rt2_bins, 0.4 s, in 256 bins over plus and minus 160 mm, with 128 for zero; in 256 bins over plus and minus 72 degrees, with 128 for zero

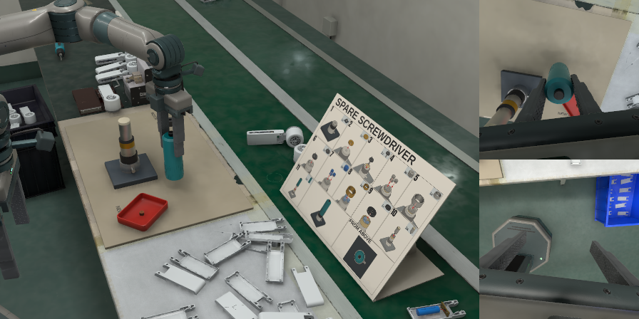R 408 -310 236, 0 0 -100, 0 -100 0, 128. L 711 112 133, 0 0 -100, 52 -86 0, 47. Base. Camera 651 -1083 897, 16 81 -56, 98 -19 0

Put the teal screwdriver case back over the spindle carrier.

0 128 128 128 128 128 128 0 128 128 128 128 128 128 181 128 128 128
